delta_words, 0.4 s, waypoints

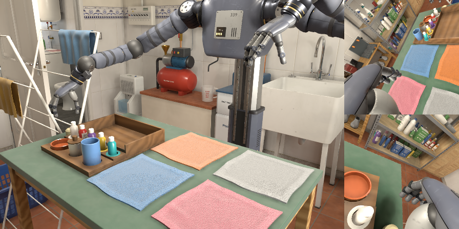R -453 383 1188, 0 100 0, -89 0 -45, 69, tips 15 5 125, 21 89 126, 4 89 126, -13 90 122, -27 90 109. L 279 125 884, 0 100 0, 98 0 17, 96, tips 15 12 123, 21 -106 124, 4 -106 125, -13 -107 122, -28 -104 102. Base. Camera 507, 0 32 95, 100 1 0

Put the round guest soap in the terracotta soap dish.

R left 5 down 29 away 44 ccw 9 open 1t500499500i500499500m500500500r500500500l499502499 L right 0 B500500500
